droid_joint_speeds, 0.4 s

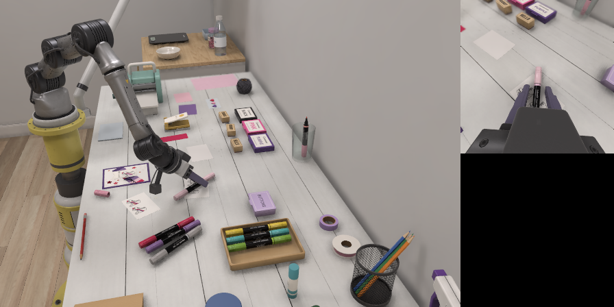R joints 9 55 6 90 -120 -49 40, 506 79 19, 9 65 -76, 99 -14 0, 33. Camera 1153 -694 702, -49 71 -51, 83 55 -3

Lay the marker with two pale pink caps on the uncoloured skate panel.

[0.06, -0.17, -0.06, 0.06, -0.15, -0.11, 0.15, 0.59]
